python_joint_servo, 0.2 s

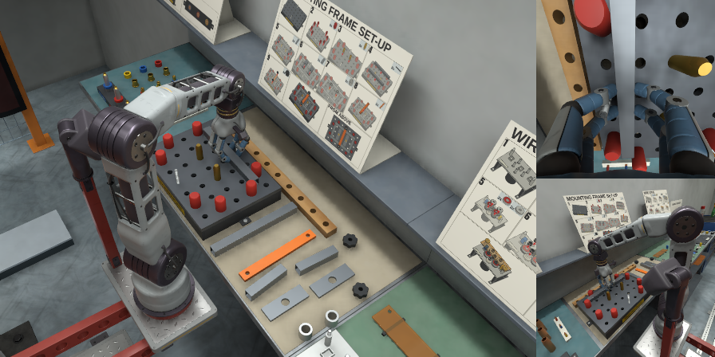R joints -23 -6 116 1 70 -156, 651 144 78, -2 1 -100, -100 2 2, 20, tips 18 -18 146, 18 18 146, -18 18 147, -18 -17 146. Torso joints 178. Base. Camera 86 -825 1161, 40 55 -73, 81 -59 0
arm.servo_j([-0.402, -0.097, 2.021, 0.012, 1.229, -2.721])
arm.gripper.move(0.020)
arm.move_thumb(0.018, -0.018, 0.146)
arm.move_index(0.018, 0.018, 0.146)
arm.move_middle(-0.018, 0.018, 0.147)
arm.move_ring(-0.018, -0.017, 0.146)
torso.move(0.178)
base.move(0.000, 0.000, 0.000)

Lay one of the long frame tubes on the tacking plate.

arm.servo_j([-0.401, -0.095, 2.020, 0.012, 1.228, -2.721])
arm.gripper.move(0.022)
arm.move_thumb(0.018, -0.019, 0.146)
arm.move_index(0.018, 0.019, 0.146)
arm.move_middle(-0.018, 0.018, 0.146)
arm.move_ring(-0.018, -0.019, 0.146)
